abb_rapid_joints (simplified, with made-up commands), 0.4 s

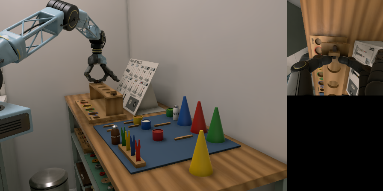R joints -12 61 23 50 -17 75 60, 885 335 136, -6 4 -100, 85 -52 -7, 17, tips 0 -21 158, 30 125 157, 0 19 161, -30 125 157. Torso joints 525. Base. Camera -261 -901 411, 78 59 -22, 60 -80 -4
MoveAbsJ [-11.9,61.1,23.1,49.5,-17.3,74.6,60.3], v10, fine, tool0;
g_MoveTo 16.6;
Set_thumb [0.0,-21.1,157.5];
Set_index [30.3,124.7,157.0];
Set_middle [0.0,18.8,160.7];
Set_ring [-30.3,124.9,156.7];
Set_torso [525.1];
Set_base [0.0,0.0,0.0];

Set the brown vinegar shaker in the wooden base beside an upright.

MoveAbsJ [-10.5,57.8,23.2,52.7,-16.6,74.8,59.8], v100, fine, tool0;
g_MoveTo 16.7;
Set_thumb [0.0,-20.9,158.1];
Set_index [30.3,124.3,157.6];
Set_middle [0.0,19.5,160.7];
Set_ring [-30.3,124.6,157.0];
Set_base [-0.1,0.0,0.0];
